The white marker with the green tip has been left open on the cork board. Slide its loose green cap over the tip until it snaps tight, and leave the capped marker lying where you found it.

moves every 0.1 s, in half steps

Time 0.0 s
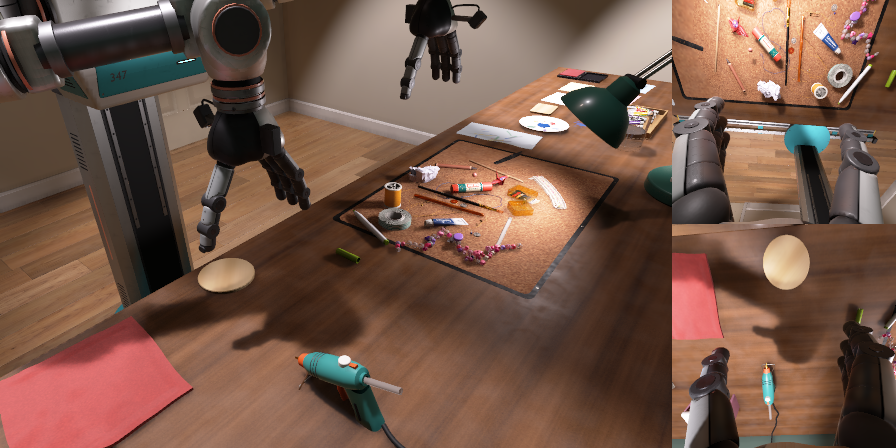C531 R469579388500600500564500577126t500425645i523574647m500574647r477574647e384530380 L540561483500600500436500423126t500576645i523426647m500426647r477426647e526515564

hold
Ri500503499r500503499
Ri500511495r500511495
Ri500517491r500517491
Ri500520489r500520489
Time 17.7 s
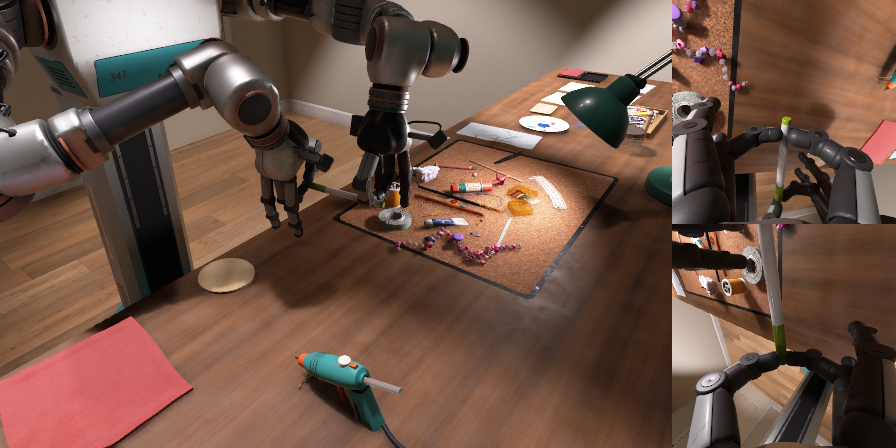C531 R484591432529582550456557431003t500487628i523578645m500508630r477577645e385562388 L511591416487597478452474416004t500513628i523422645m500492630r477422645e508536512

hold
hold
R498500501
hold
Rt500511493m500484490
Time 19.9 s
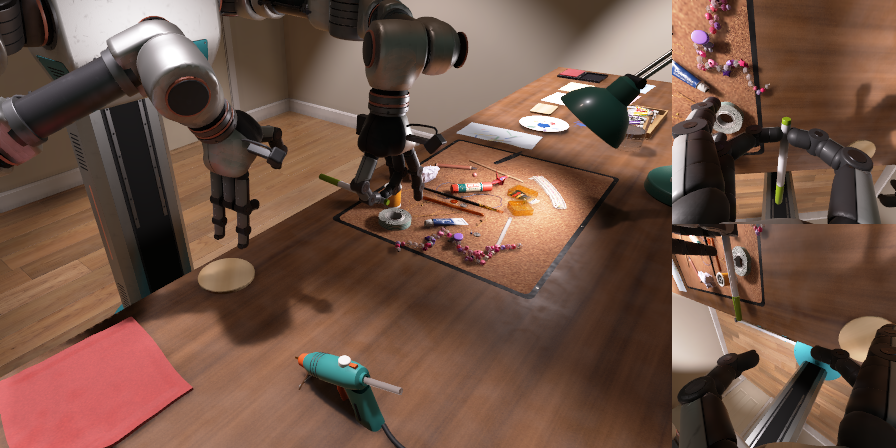C531 R467582416529582550456557431060t500461636i523601631m500539640r477601631e368557380 L514594423496600494430493429004t500513628i523422645m500492630r477423645e506534509

R451500461 L510528523514526485500
R469500474t500497503 L511530525514526485500
R485500489 L512532526513526484500
R495500497t500501499 L510532523510526484500
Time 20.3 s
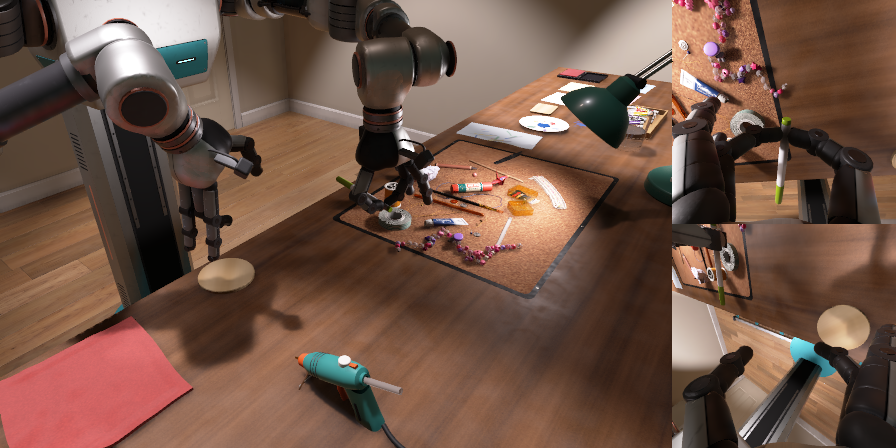C531 R460582411529582550456558431071t500454645i523601631m500543646r477601631e360556379 L517600429507600504417508444004t500513628i523422645m500492630r477423645e506534509

L510530521508522485500
L506530516507516489500
L503530510503512492500
L502532506
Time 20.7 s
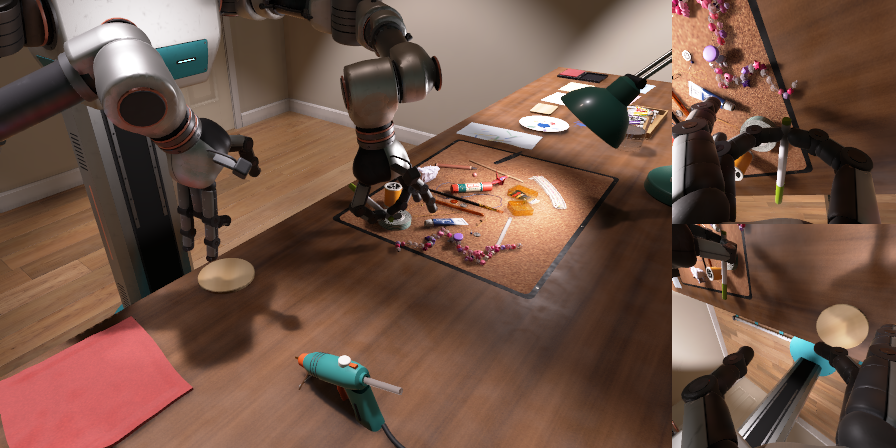C531 R460582410529582550456557431070t500455644i523601631m500543646r477601631e360556379 L518607433517598507412518457004t500513628i523422645m500492630r477423645e507536510

L501530502502502499500
L501530502
L500528500
L499524498
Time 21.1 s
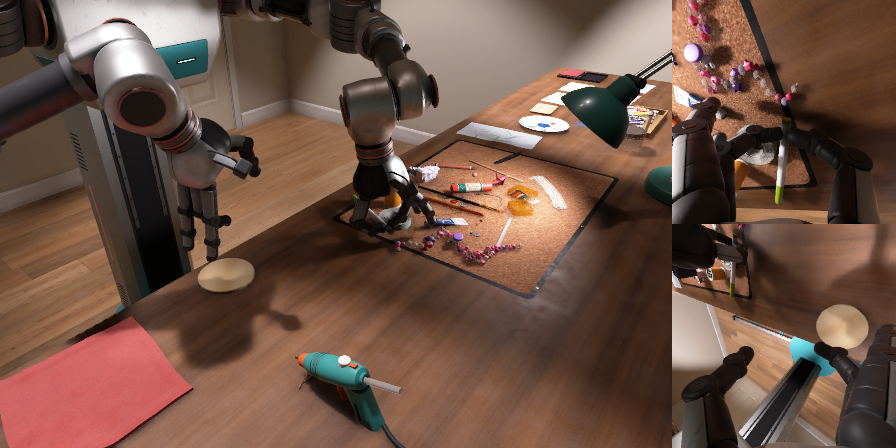C531 R460582410528582550456557431070t500455644i523601631m500543646r477601631e360556379 L519614433518598507411519458004t500513628i523422645m500492630r477423645e506539510

L500520500
L500514500
L500508500
L500506500
